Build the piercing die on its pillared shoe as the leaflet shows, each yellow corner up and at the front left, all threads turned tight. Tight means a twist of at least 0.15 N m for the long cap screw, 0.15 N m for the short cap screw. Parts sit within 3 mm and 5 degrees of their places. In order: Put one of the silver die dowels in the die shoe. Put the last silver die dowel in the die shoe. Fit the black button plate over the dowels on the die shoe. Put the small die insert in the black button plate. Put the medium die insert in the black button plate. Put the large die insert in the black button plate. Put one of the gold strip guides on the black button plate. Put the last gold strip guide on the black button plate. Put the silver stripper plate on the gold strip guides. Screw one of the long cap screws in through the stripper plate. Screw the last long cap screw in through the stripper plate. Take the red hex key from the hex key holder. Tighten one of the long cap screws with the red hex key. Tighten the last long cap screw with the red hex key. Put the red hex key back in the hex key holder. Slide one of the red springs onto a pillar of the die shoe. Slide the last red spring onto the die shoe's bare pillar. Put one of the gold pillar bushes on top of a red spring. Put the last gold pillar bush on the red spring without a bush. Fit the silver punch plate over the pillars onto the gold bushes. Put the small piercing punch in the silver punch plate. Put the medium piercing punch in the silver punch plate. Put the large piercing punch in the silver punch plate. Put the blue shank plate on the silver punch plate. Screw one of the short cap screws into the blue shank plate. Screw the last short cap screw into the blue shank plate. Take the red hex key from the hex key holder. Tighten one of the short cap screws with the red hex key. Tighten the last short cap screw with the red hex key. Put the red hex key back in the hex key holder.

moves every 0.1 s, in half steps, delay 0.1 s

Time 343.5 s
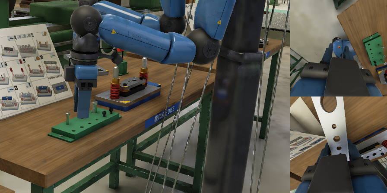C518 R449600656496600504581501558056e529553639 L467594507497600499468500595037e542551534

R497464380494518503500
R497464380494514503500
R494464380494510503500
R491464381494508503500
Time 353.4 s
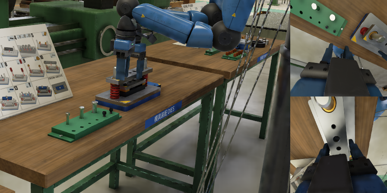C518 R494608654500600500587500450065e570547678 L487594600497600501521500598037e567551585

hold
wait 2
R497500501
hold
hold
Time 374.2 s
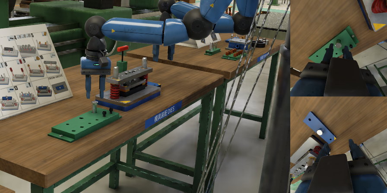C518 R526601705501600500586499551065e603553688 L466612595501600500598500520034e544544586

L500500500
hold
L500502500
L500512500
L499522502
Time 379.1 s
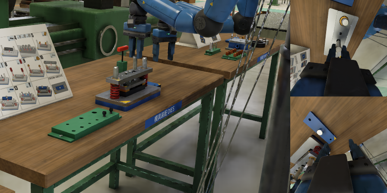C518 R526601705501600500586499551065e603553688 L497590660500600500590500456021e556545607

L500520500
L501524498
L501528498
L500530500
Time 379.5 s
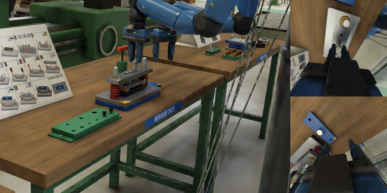C518 R526601705501600500586499551065e603553688 L497595660500600500590500456021e556545607

L500530500
L500526500
L500520500
L500510500
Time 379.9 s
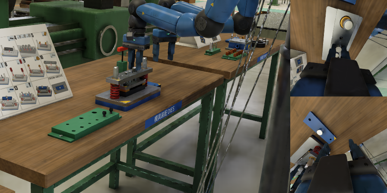C518 R526601705501600500586499551065e603553688 L497601660500600500590500456021e557545607

hold
hold
L500502500500500500510
hold
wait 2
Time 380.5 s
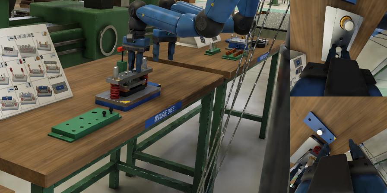C518 R526601705501600500586499551065e603553688 L497603660500600500590500456021e557545607

hold
hold
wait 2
R485504498500490500500 L500488500
R467510497500478500509 L501474498
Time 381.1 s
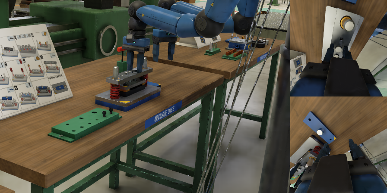C518 R526601705501600500586499551065e603553688 L497603660500600500590500456031e557545607

R446518496500462500500 L498462492500498500500
R431528494499450502500 L498456480501494498500
R427540494499448502500 L497466459501486498500
R439546494500454500500 L496482435498478499500
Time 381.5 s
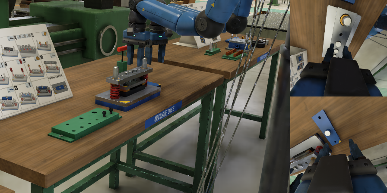C518 R515605704500600500569500572067e594553690 L497596658500600501591500458031e557545606

R458546496502470501500 L493492413498470499500
R477540496501486503500 L493498398498462499500
R492528498 L491502393498460499500
R500514500 L488502391498460499500
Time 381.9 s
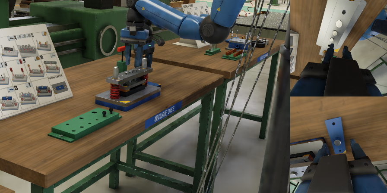C518 R505616703500600500549500587074e584551691 L495593640501600501598499479031e561549597

R502506501 L485504391500460500500
L482506397499462502500
R500500500 L481508405497466501500
L484506416497470501500
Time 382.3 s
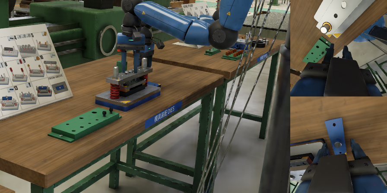C518 R505618703500600500549500587074e584551691 L492594616501600501600499509031e566551589

L486504436499476502500
L489504456499484502500
L495502474497490501500
L498500487498494499500
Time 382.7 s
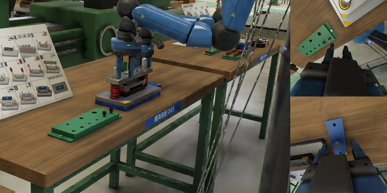C518 R505618703500600500549500587074e584551691 L489595602500600501596500527031e566551586

L499500495500498500500
hold
hold
R502514501
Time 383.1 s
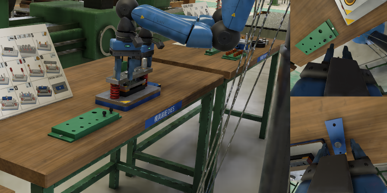C518 R505618703500600500550500587074e584551691 L489596600500600500595500530031e566551585

R502530501
R502536501
R502534501
R500530500
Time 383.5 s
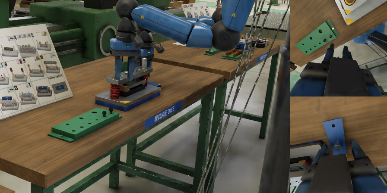C518 R505623704500600500550500587074e583551691 L489596600500600500595500530031e566551585

R500526500
R500520500
R500514500
hold
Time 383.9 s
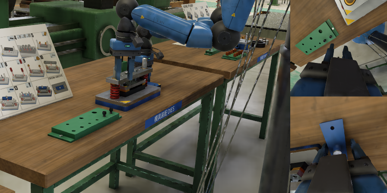C518 R506629704500600500550500587074e582551691 L489596600500600500595500530031e566551585

R500502500
R500500500500500500460
R500500500500500500460
R500498500500500500460
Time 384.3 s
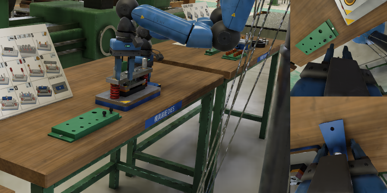C518 R505630704500600500550500587074e582551691 L489596600500600500595500530031e566551585

hold
R502500501500500500460
R502500501500500500490
R502500501500500500490
R502500501500500500490
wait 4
R502488501
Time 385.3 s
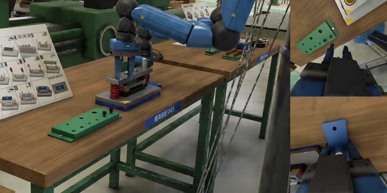C518 R505630704500600500549500587056e582551691 L489596600500600500595500530031e566551585

R502472501
R499432497498502499500
R501396491498504499500
R506372482497512498500
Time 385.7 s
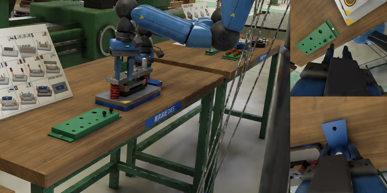C518 R506624704501600500550500587056e584551691 L489596600500600500595500530031e566551585

R508368475494520499500
R507376465494528499500
R504390454494536499500
R495416441494548499500
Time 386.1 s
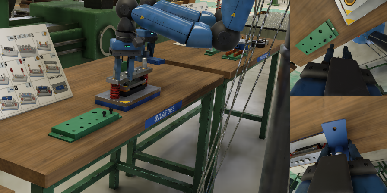C518 R508598698501600496562502578056e585552690 L489596600500600500595500530031e566551585

R486444434497558498500
R479466425501566498500
R474478422503570499500
R471484420504572498500
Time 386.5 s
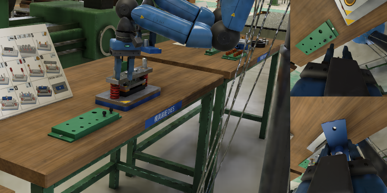C518 R505587685500600494589502545056e582551688 L489596600500600500595500530031e566551585

R471490420505572496500
R470496422505572496500
R471504423505572496500
R474518434504566500500
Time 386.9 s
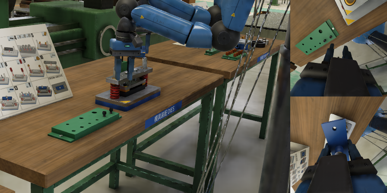C518 R499587667501600498600498491056e574549683 L489596600500600500595500530031e566551585

R480530447502554504500
R488534465501534503500
R494530483498514503500
R497518494498504503500
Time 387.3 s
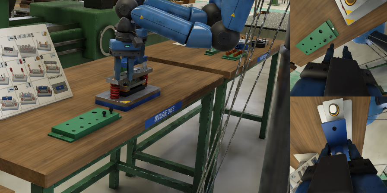C518 R494595655501600501588499452056e570547678 L489596600500600500595500530031e566551585

R500506500
R498496499
hold
hold
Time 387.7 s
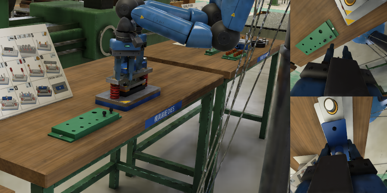C518 R494599655500600500587500450056e570547678 L489596600500600500595500530031e566551585

hold
hold
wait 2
R503492499
R504490500
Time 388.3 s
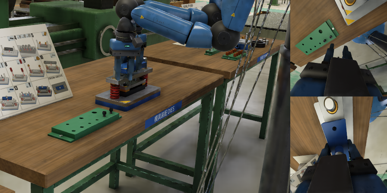C518 R494599655500600500587500451056e570547678 L489596600500600500595500530031e566551585

hold
hold
hold
R503500499
R503510499500500500500
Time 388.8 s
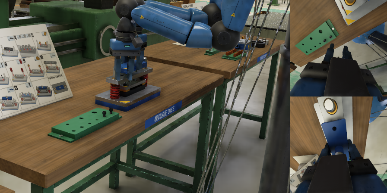C518 R494599655500600500587500451056e570547679 L489596600500600500595500530031e566551585

R503512499
R503506499
R503498499
hold
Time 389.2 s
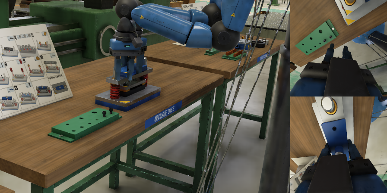C518 R494603655500600500587500451056e571547679 L489596600500600500595500530031e566551585

hold
hold
R501500498500500500510
R501500498500500500509
hold
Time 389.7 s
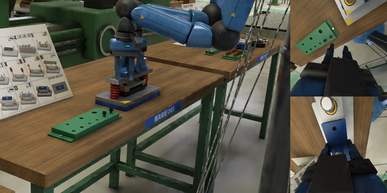C518 R494603655500600500587500451056e571547679 L489596600500600500595500530031e566551585

hold
R502502501
hold
hold
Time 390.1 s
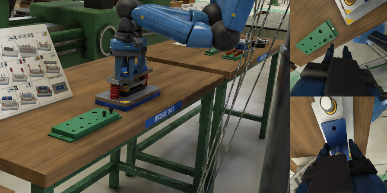C518 R494603655500600500587500451065e571547679 L489596600500600500595500530031e566551585

hold
hold
hold
hold
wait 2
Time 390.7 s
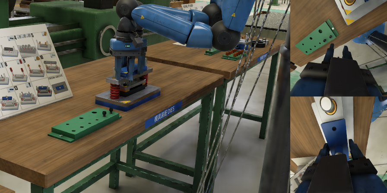C518 R494603655500600500587500451065e571547679 L489596600500600500595500530031e566551585

R500500500
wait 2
R500480500 L498502496500484500494
R499458502 L492504493500468500500
R498448508500494500500 L488508488500450500500
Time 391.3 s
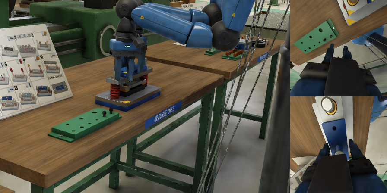C518 R494600655500600500587500451065e571547679 L488596599500600500593500538031e566551585

R498448520500486500500 L483510485500434500500
R495458536500470500500 L481512482500424500500
R494472554500450500500 L479514481500418500500
R490484568500438500500 L479516481500416500500
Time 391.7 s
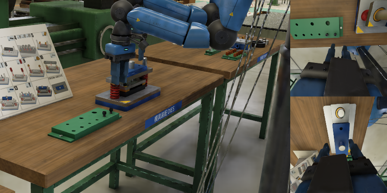C518 R493590661500600500594500467065e570547680 L485599596500600500562500579025e564551585

R488490576502432501500 L481514482500416500500
R486492580502430501500 L481516482498416499500
R487494581502430501500 L479518481498416499500
R487494581501430503500 L479520481499416502500
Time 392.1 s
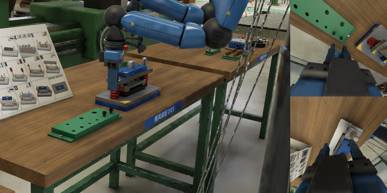C518 R491588676499600500599501511065e569547685 L481602592501600500510500599025e560550584

R486494580501430503500 L481526482499416502500
R486494580503430502500 L484534484500424500500
R486496580503430502500 L486540485500436500500
R487498581503430502500 L490542489499458502500
